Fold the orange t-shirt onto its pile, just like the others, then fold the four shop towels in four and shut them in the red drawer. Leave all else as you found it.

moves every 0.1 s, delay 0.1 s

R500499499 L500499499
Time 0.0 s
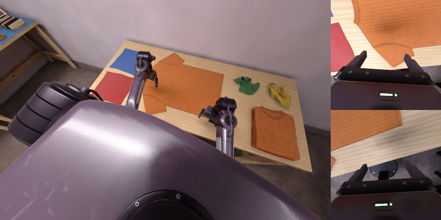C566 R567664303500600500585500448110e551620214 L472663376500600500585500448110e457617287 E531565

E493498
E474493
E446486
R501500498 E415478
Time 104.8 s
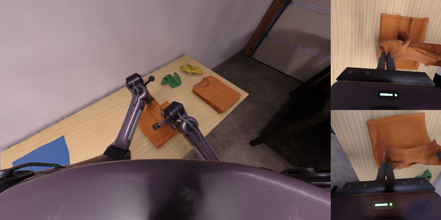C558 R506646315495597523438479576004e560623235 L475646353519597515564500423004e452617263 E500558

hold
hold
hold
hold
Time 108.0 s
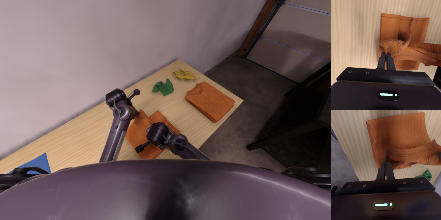C558 R490646292494597522436479574004e567622237 L457646329518597515566500425004e439623240 E500558

L499499497e498500501 B501500500
R499500498 Le500500501
hold
hold
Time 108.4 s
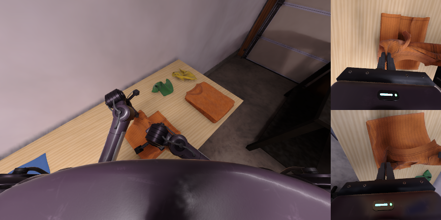C558 R489646292494597522436479574004e567622237 L457646329518597515566500425004e438623240 E500558

hold
hold
hold
hold
R504509502497499501500 L504508502498500503500
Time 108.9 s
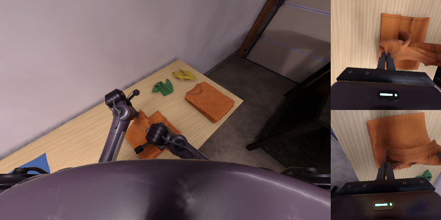C558 R489646292494597522436479574004e567622237 L457646329518597515566500425004e438623240 E500558

R509518506494499503500 L509518506496500505500
R511521509493499503500 L511521509496500506500
R511521509493499503500 L511521509496500506500
R510522508494499502500 L510521508496500505500
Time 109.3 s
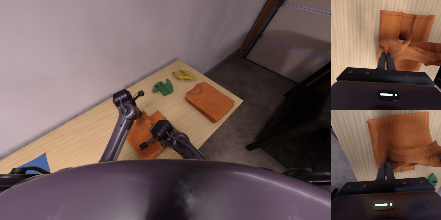C558 R492652295491599514435483574004e563623229 L460653331512599510566500425004e438622244 E500558

R510522507495499501500 L510521507496500505500
R510521507496499501500 L509521507496500505500
R509522506496499500500 L509521508496500505500
R508522506496500500500 L509521508496500504500
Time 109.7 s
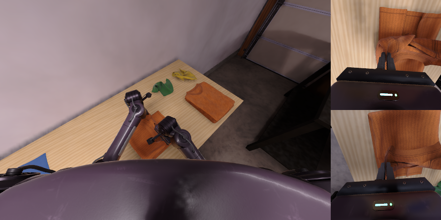C558 R496662298488599505434488575004e556622223 L464663335504600503566500425004e440621251 E500558

R508521507497500501500 L510521507497500504500
R509522507496500501500 L509522506498500504500
R509523506496500502500 L509522506498500503500
R508523506495499503500 L508523506498500502500
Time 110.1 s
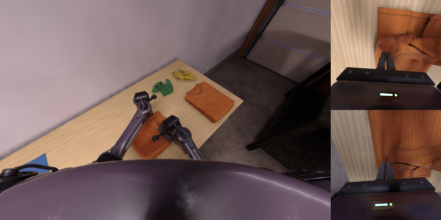C558 R500673301487599499434492575004e550622223 L468672338497600498566500425004e445620256 E500558

R507521505495499502500 L508520506499500502500
R504512503 L505512503
R502503501500500500500
hold
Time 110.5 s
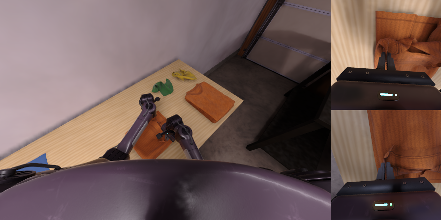C558 R503681303484598492434495575004e545622224 L471681341495600495566500425004e450618260 E500558

hold
hold
L500500500
hold
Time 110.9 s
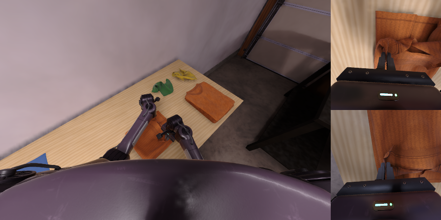C558 R503681304484598493434495575004e545622224 L471681341495600496566500425004e450618260 E500558

hold
hold
R500499499500500500531 L500499498500500500531
hold
R500500499
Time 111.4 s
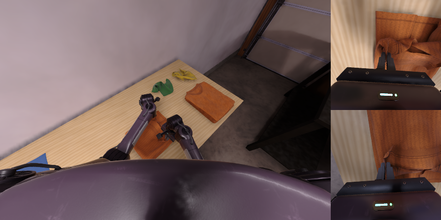C558 R503681304484598493434495575004e545622224 L471681341495600496566500425004e451618260 E500558

hold
hold
hold
hold
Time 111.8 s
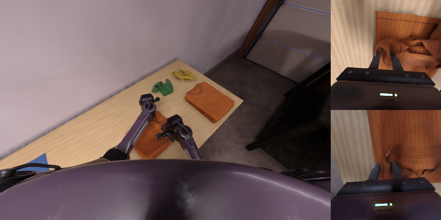C558 R503681304484598492434495575035e545622224 L471681341495600496566500425035e451618260 E500558

hold
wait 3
R498488497503500498500 L497488496500500498500
R494478494505500497477 L493478492500500496477
R489481489506501496500 L489480486500500495500
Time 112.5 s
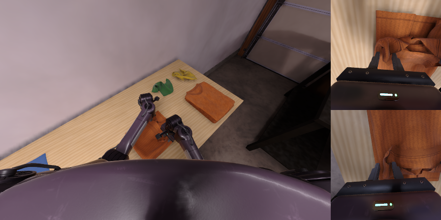C558 R502678303486599495434494575035e546622223 L470678340497600496566499425035e449619259 E500558

R484489487506501496500 L486489482500500495500
R481495486506500497500 L484495481501500495500
R480499485505500497500 L483500480501499496500
R481506485504501498500 L485506481500499497500
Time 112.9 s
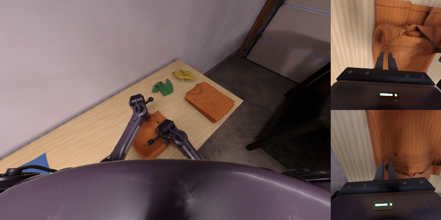C558 R495674298491600504434491575012e557623226 L464674333504600497566495425012e446621251 E500558

R483513487503501500500 L488512483500500497500
R486519489502500501500 L490518485
R489521491 L492521487499500499500
R494513494 L496514492
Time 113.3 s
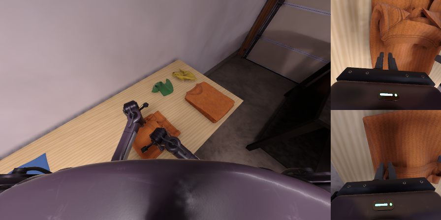C558 R488680293492599509434489575012e562623231 L458680326508600497566492425012e447623241 E500558

R498504498
R500500499501500500500
hold
hold
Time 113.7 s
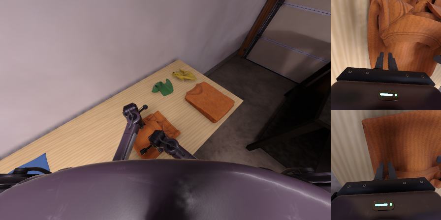C558 R487683292492599509434488575012e562623232 L458682325509600496566491425012e449623240 E500558

hold
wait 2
Le500500497
hold
Le501500495
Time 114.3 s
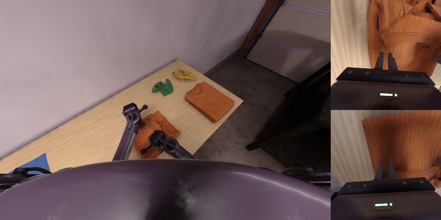C558 R487682292492599509434488575012e563623232 L458682325508600496566491425012e449623239 E500558

hold
R500500500 L500500500
R501505503 L500504504499500501500
R502510507 L500508508498500502500
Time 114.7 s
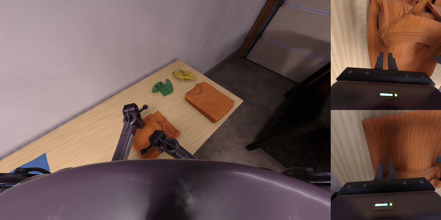C558 R486683292492599509434488575012e563623232 L458682325508600496566491425012e449623238 E500558

R504510509 L502507511499500502500
R507506509 L506504510499501501500
R510502509 L510501510
R512500509 L512499510
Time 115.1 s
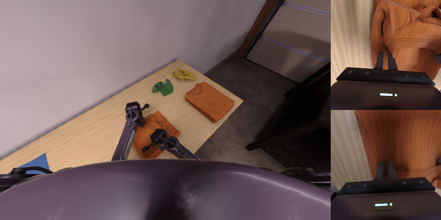C558 R488686296492599509434488575012e562623233 L459686329506600493566491425012e449622244 E500558

R513498509 L513498509
R512497509 L512497509501500500500
R512496510 L511495510502500499500
R512494510 L511494510
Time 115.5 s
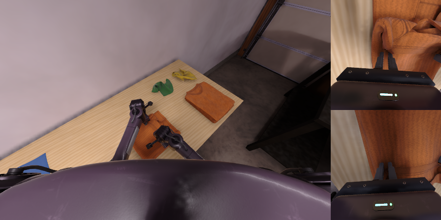C558 R493686300492599509434488574012e561623232 L464685334506600493565491425012e451621249 E500558

R512493509 L512494509501499498500
R512494508 L512493509502499498500
R512495508 L511494510e503498507
R512495509 L511496510502500499500
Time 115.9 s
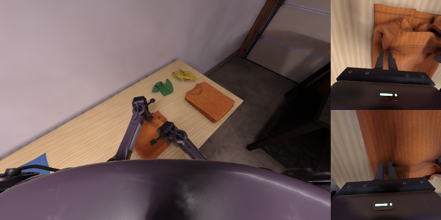C558 R499684305492599509434488575012e561623230 L469683339508600496566491425012e453620252 E500558

R512496510500500500500 L511496510502500498500
R511496509 L511496509
R507497505 L507497505501500499500
hold
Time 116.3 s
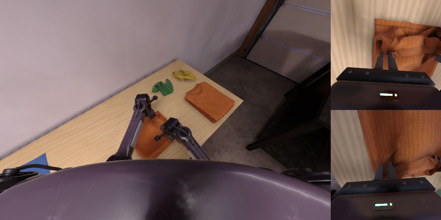C558 R504682309492599509434488574012e559623230 L474681343510599498566492425012e455619255 E500558

hold
hold
hold
hold
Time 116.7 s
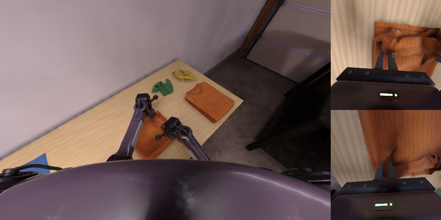C558 R504682309492599509434488574012e559623230 L474681344511599498566492425012e455619255 E500558

L500500500
hold
L500499499
hold
hold
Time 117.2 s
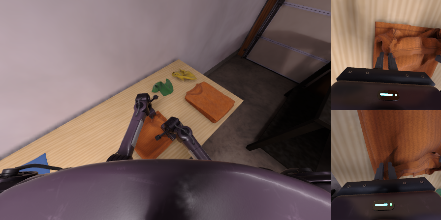C558 R504682309492599509434488574012e559623230 L474681344511599498566492425012e455619255 E500558

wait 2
Le496500502
R500500499 L499499498
R499501499 L494500492499500500500
R498503498 L490501487499500501500
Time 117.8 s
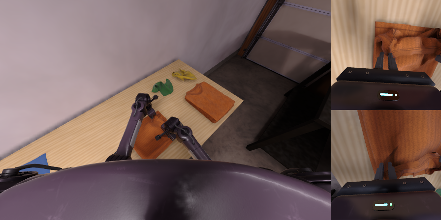C558 R504682309492599509434488574012e559623230 L474681344510599498566492425012e454619255 E500558

R498503498 L488501485499500502500
R498503498 L490502485
R499505498 L494506489499500501500
R500507499 L499510494
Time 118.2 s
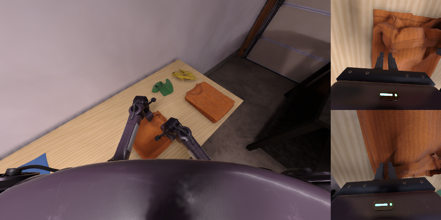C558 R503683309492599509434488574012e560623230 L470682338509600497566492425012e452621250 E500558

R502506502 L505510500500500500500
R505504504501500500500 L509507505501500499500
R507502506501500499500 L512503508501500498500
R509501506501500499500 L513500510502500498500
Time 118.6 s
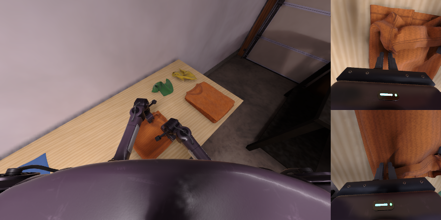C558 R504686310492599510434488574012e560623231 L471686338509600496566491425012e452621251 E500558

R510501507501500499500 L514500511502500498500
R510501507501500499500 L514500511502500498500e502496514
R510501508501501499500 L513500511502500498500
R511500509501501499500 L512500512503499498500
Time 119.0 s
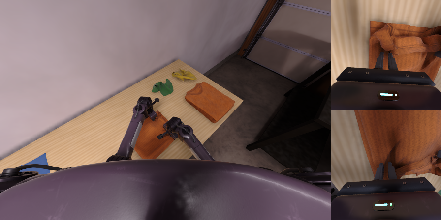C558 R508687313494599511434488574012e561623232 L477687343512599499565491425012e454619255 E500558

R511500510501500499500 L514501511503499498500
R511501509501500499500 L514500511503500498500
R511501509501500499500 L514500511502500498500e500495514
R512501509501500499500 L514500512503500498500e498494516
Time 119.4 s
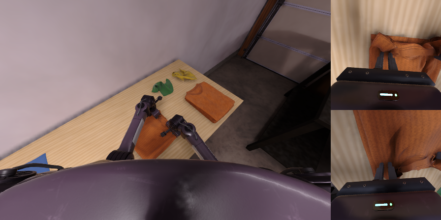C558 R513687318495599512435488575012e562623234 L483687348515599503566492425012e456618259 E500558

R512501509501500499500e500500503 L513501511503500498500e498494515
R511500510502500498500e500500504 L513501511503500498500e500494514
R511501509e501500506 L513501511503499498500e502494513
R512502509501501498500 L514501511504500497500
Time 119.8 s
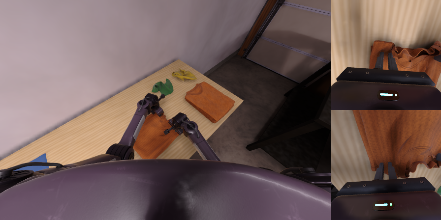C558 R518688322497599514434488574012e562623235 L489688354517598506566493425012e455615265 E500558

R512502510502501498500 L514502511504500497500
R510501509 L512502510503500498500
R506500505 L507500506502500499500
hold
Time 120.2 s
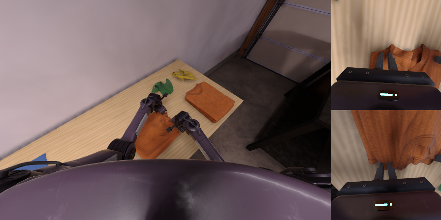C558 R523689327500599516435488575012e564623238 L495689359521597511566495425012e456613269 E500558

hold
hold
hold
R500500499
